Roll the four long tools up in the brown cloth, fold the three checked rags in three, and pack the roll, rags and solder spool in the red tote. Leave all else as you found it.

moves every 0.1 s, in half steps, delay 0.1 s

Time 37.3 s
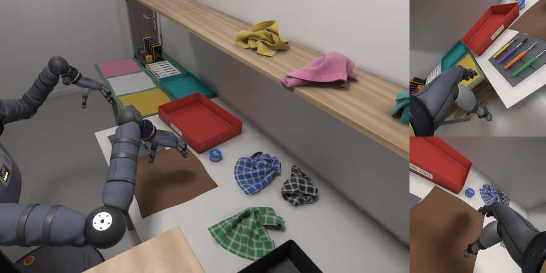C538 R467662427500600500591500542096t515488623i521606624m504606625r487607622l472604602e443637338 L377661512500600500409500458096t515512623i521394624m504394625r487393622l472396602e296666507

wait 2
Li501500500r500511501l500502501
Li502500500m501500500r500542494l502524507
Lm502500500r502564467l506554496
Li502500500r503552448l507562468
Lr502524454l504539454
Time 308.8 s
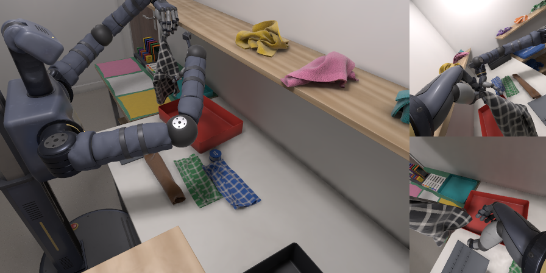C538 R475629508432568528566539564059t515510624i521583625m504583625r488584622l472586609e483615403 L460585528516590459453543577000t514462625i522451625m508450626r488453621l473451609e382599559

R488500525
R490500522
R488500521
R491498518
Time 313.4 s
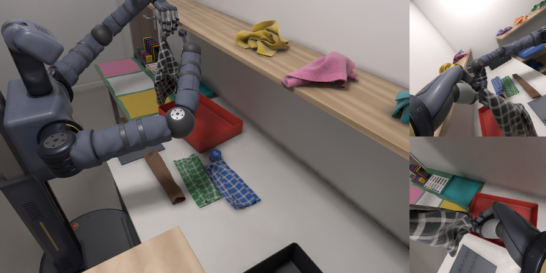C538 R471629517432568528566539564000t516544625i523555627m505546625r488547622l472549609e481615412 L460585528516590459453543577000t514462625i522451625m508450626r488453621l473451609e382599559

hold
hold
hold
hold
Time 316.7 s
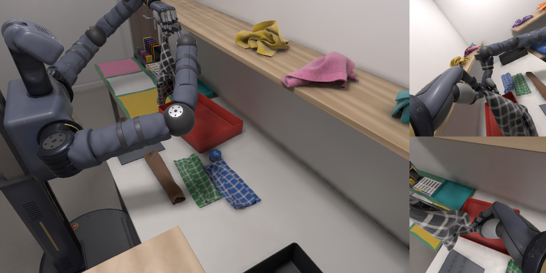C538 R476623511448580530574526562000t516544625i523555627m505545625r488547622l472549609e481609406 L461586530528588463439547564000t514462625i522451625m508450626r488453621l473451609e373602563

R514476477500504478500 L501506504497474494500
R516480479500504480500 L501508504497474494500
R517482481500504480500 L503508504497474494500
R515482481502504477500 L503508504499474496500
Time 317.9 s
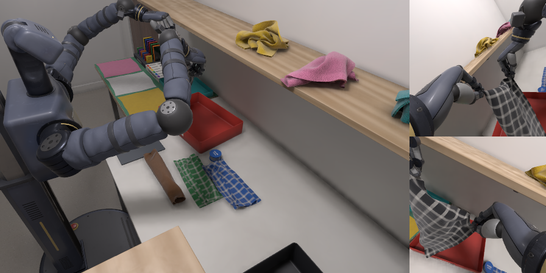C538 R487614500495594533580484558000t516544625i523555627m506545624r488547622l472549609e480597393 L464592532554583486419556518000t514462625i522451625m508450626r488453621l473451609e351603567

R512496490502498477500 L504516499504474497500
R510496490502498477500 L504518499506474497500
R510496490502498479500 L504518499506474497500
R510498490502498479500 L504518497506474497500
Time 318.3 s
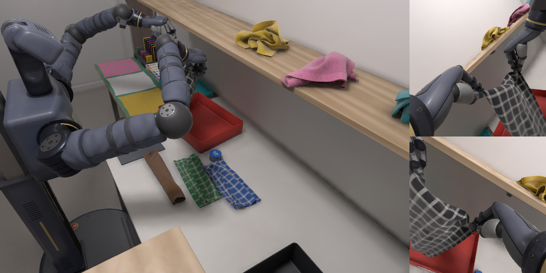C538 R490613498510593535575470558000t516544625i523556627m506545624r488547622l472549609e480597390 L464596533558582500418557504000t514461625i522451625m508450626r488453621l473451609e350601566

R510498490502498477500e499496482 L504522497506474499500
R510498490502498477500e499496482 L504524499504474497500
R511498492502498477500e499500486 L504524499504474497500
R509500492502498477500 L506524499506474497500
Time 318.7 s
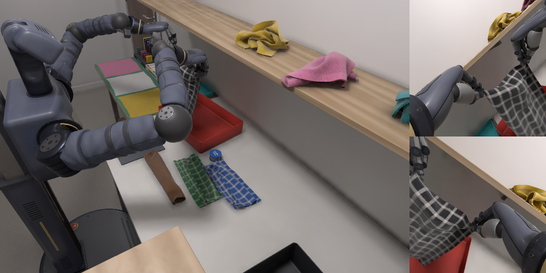C538 R493612496525590536568457559000t516545625i523556627m506545624r488547622l472549609e480597386 L465601533558580514420559490000t514461625i522451625m508450626r488453621l473451609e352599566

R511500492502500479500 L506524499506474497500
R511500494503500481500 L506524497504476499500
R507500497501498482500 L504522497504478499500e529484491
R506502497501498484500 L504520497504480497500e527484491
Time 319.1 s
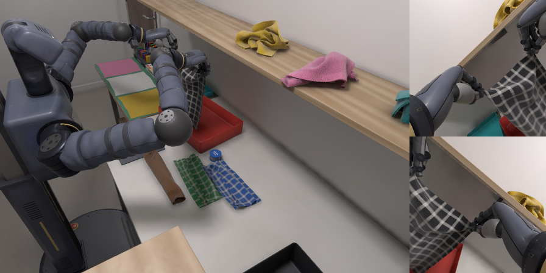C538 R496612494539584538560446559000t516545625i523556627m505545624r488547622l472549609e480598383 L466606533555579527424561477000t515461625i522451625m508450626r488453621l473451609e358598565

R506502497501498486500 L504518497504482497500
R506500497502498487500 L504518497504486499500
R504500497500500490500 L502514500504488499500
R502500500500500492500 L502510500502490500500
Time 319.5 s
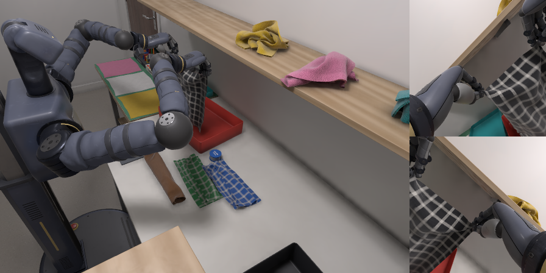C538 R497612494547579539553439559000t516545625i523556627m505545624r488547622l472549609e480599382 L467610533552577536429563470000t515461625i522451625m508450626r488453621l473451609e363595563

R500500500501498494500 L500508498500492500500
R502500500501500496500 L500506500500494500500
hold
R500500500
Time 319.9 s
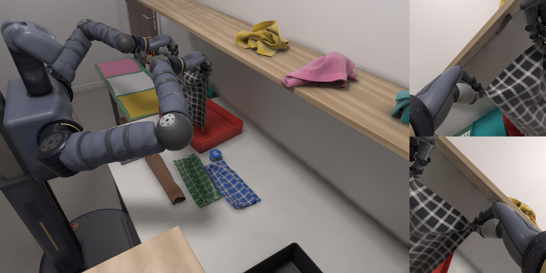C538 R498612494550577540550437559000t516545625i523556627m505545624r488547622l472549609e481600381 L467612533551577540431563466000t515461625i522451625m508450626r488453621l473451609e367595562

L500500500
hold
hold
hold
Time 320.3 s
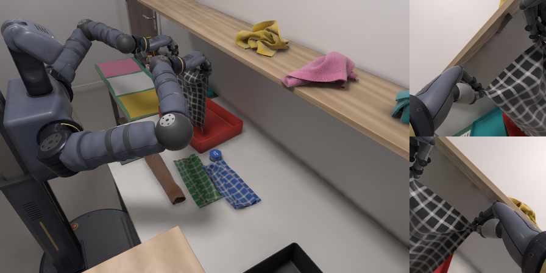C538 R498612494550577540550437559000t516545625i523556627m505545624r488547622l472549609e481600381 L467612533551577540431563466000t515461625i522451625m508450626r488453621l473451609e367595562

hold
hold
hold
R500500498500498498500 L498500500500498498500
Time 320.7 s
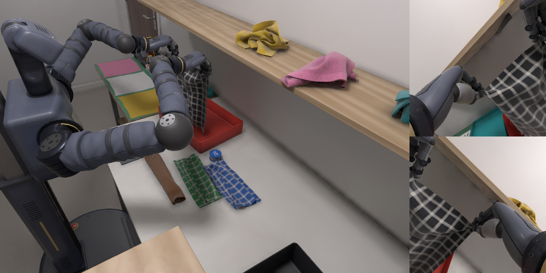C538 R498612494550577540550437559000t516545625i523556627m505545624r488547622l472549609e481600381 L467612533551577540430563466000t515461625i522451625m508450626r488453621l473451609e367595562

L498502500
R500502498500498498500 L500502500498496498500
R500504500500498498500 L498502500497494496500
R502504498500498498500 L498504500497494494500
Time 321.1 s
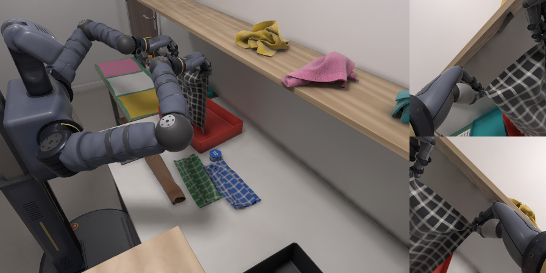C538 R498612494551576540549436560000t516545625i523556627m506545624r488547622l472549609e481600381 L467612533551576540432564464000t515461625i522451625m508450626r488453621l473451609e367595562

R502504498500498498500 L498504502497494494500
R502504498499498496500 L498504502497494496500
R502504498499496496500 L498504502497494496500
R502504498 L498504500497494494500
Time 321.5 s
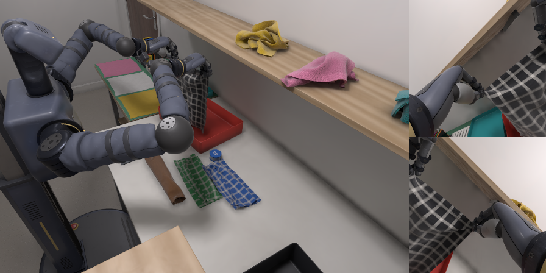C538 R498613493552575541546435561000t516545625i523556627m505545624r488547622l472549609e481601380 L467613534552575541436566459000t515461625i522451625m508450626r488453621l473451609e368595562

R502502498500498498500 L498502500497494496500
R500502498497498496500 L498502502497496496500
R500502498 L498502500499496496500
L498502500500496498500
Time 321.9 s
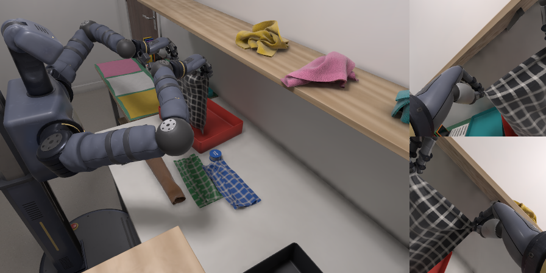C538 R499614493552575541544435562000t516545625i523556627m506545624r488547622l472549609e481602379 L467614534553574541440567456000t515461625i522451625m508450626r488453621l473451609e370596562

hold
R500500498500498500500
hold
R500500500
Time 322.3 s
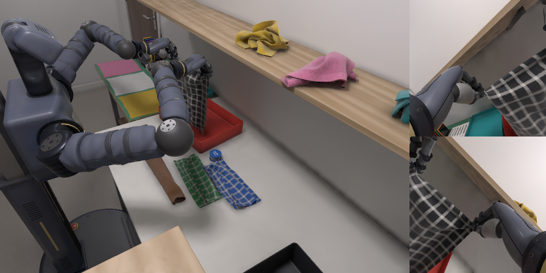C538 R499614493552575541543435563000t516545625i523556627m506545624r488547622l472549609e481602378 L467614534553574542441567455000t515461625i522451625m508450626r488453621l473451609e370596562

hold
R512504508 L510504510
R566522551e508512541 L567522553e518516501
R624550597e512528583 L624550597498500502500e540532499
R636596607490500512500e509540600 L634596607490500512500e556544496
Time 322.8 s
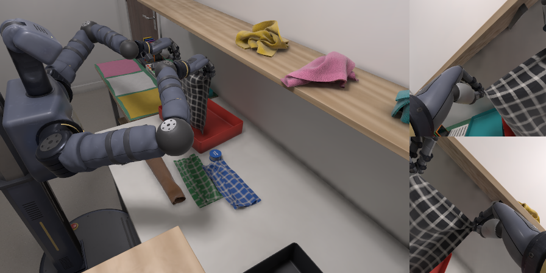C538 R504615497552575541543435562000t516545625i523556627m506545624r488547622l472549609e482603382 L472615538553574542441567455000t515461625i522451625m508450626r488453621l473451609e372597562

R615630590482500522500e501542602 L615628592482500522500e561548491
R571620554480500526500e495532580 L570622556478500524500e551542490
R530596521482500526500e494522554 L529598523480500524500e533528492
R507554505489500516500 L507556505487500517500
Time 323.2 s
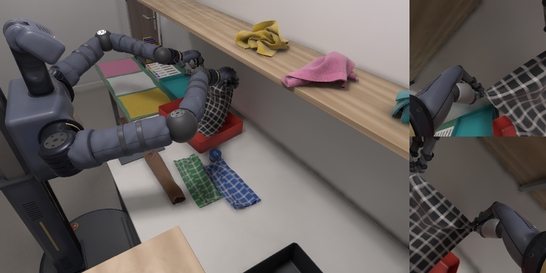C538 R528640516540586532552450569000t516545624i523556627m506545624r488547622l472549609e482611403 L496640557541585532433552448000t515461625i522450625m508450626r488453621l473451609e384607560

R502520500
L500502500
hold
hold
